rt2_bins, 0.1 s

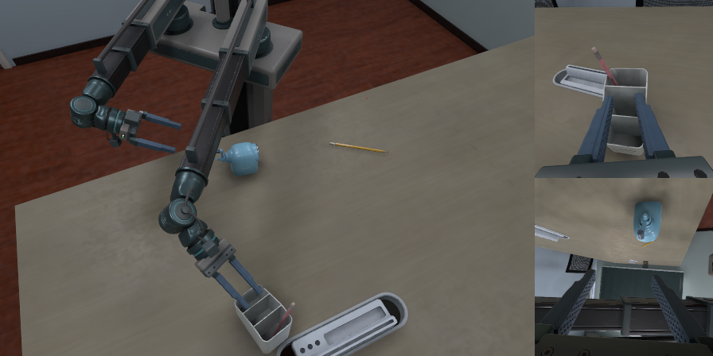R 561 172 207, -36 85 -38, -92 -39 0, 80. L 862 562 172, 22 82 -53, 96 -29 -4, 30. Camera 1070 695 958, -53 -24 -81, -42 91 0

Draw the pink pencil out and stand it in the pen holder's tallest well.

0 128 128 128 128 128 128 0 125 126 121 117 131 122 158
